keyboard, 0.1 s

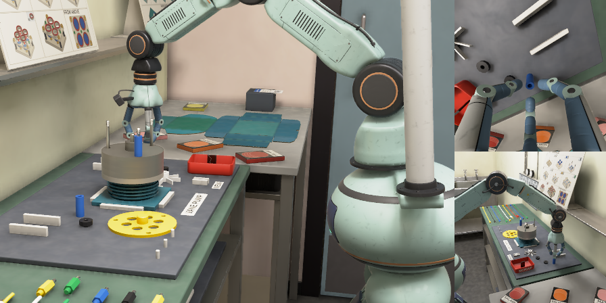R -208 390 1656, -1 100 0, -33 0 94, 31, tips 0 -24 147, 20 12 147, -20 12 146. Base. Camera 465, 1 24 97, 100 -3 0

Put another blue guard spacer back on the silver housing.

> f9
